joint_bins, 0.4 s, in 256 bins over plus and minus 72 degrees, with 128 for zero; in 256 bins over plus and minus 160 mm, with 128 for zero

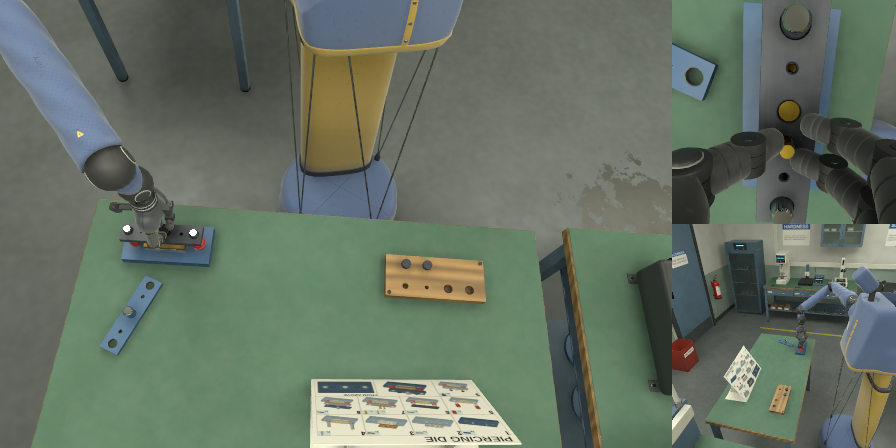R joints 88 85 -117 117 -66 -14 -50, 469 -604 122, -2 -3 -100, -98 19 1, 8, tips 0 -12 175, 15 23 178, -15 16 176. Torso joints 935. Base. Camera 1015 -320 1323, -39 13 -91, 15 99 7

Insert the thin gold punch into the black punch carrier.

129 129 130 128 125 129 125 30 128 121 129 128 132 128 128 135 129 128 128 128 128
